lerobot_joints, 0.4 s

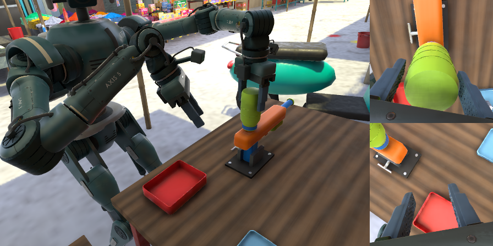R joints 73 35 -55 112 66 -95 -144, 495 -100 1026, 43 24 -87, 50 -87 1, 46. L joints 103 10 -98 55 -76 93 -77, 578 66 1009, 0 0 -100, 85 -53 0, 69. Torso joints 357. Base. Camera 752 -552 1313, -48 72 -50, 86 51 -7
{"right_j1.pos": 73.3, "right_j2.pos": 35.3, "right_j3.pos": -55.1, "right_j4.pos": 112.4, "right_j5.pos": 66.5, "right_j6.pos": -95.4, "right_j7.pos": -143.8, "right_grip.pos": 42, "left_j1.pos": 102.9, "left_j2.pos": 9.8, "left_j3.pos": -98.0, "left_j4.pos": 54.9, "left_j5.pos": -76.1, "left_j6.pos": 92.8, "left_j7.pos": -77.2, "left_grip.pos": 62, "t1.pos": 357.3, "forward.pos": 0.0, "left.pos": 0.0, "turn_left.pos": 0.0}

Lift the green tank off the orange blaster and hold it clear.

{"right_j1.pos": 73.3, "right_j2.pos": 35.3, "right_j3.pos": -55.1, "right_j4.pos": 112.4, "right_j5.pos": 66.5, "right_j6.pos": -95.4, "right_j7.pos": -143.8, "right_grip.pos": 42, "left_j1.pos": 102.4, "left_j2.pos": 9.9, "left_j3.pos": -96.9, "left_j4.pos": 55.0, "left_j5.pos": -77.3, "left_j6.pos": 93.3, "left_j7.pos": -94.0, "left_grip.pos": 23, "t1.pos": 357.3, "forward.pos": -0.1, "left.pos": 0.2, "turn_left.pos": 0.0}
